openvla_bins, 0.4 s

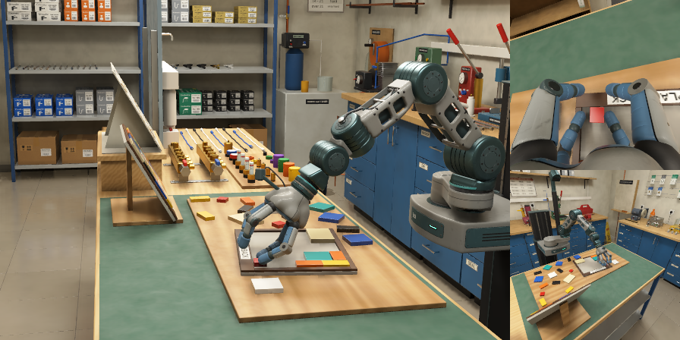R -2 173 1559, -64 77 -4, 49 45 75, 55, tips 0 -37 158, 38 0 157, 0 37 157, -37 0 157. Base. Camera 563, 1 -98 -22

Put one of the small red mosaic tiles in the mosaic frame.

129 131 112 127 127 128 87 128 128 128 128 128 128 128 128 128 128 128 128 128 128 128
